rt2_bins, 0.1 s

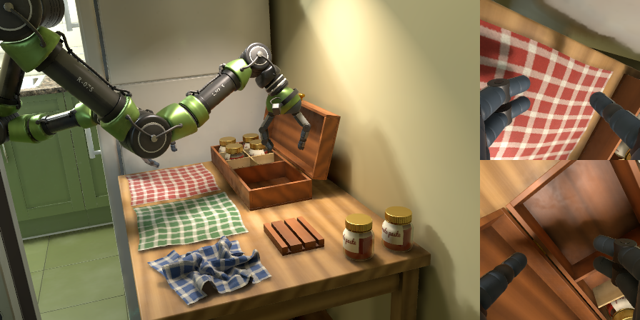R 673 -71 137, 0 0 -100, -88 47 0, 66, tips 0 -42 145, 12 41 146, -12 41 146. L 371 214 66, 39 13 -91, 86 31 41, 59, tips 0 39 145, 12 -37 147, -12 -37 147. Base. Camera 267 -1223 522, 22 92 -33, 96 -26 -7

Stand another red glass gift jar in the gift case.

0 129 112 128 128 128 119 122 128 128 128 128 128 128 128 128 128 128 128 128 128 128 128 135 128 128 128 128 128 128 128 128 128 128 128 128
